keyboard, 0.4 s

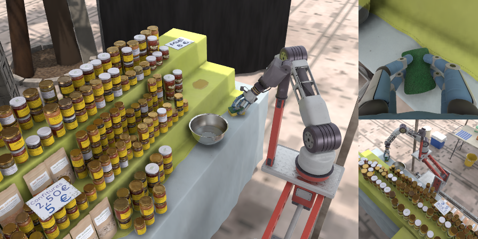R 320 1275 1790, -67 74 -5, -7 1 100, 21, tips 18 -19 147, 18 18 147, -18 26 149, -18 -26 149. Base. Camera 1313, -2 60 80, 100 3 0

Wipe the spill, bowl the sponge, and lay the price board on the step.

> r71 w1 e6 l3 x1
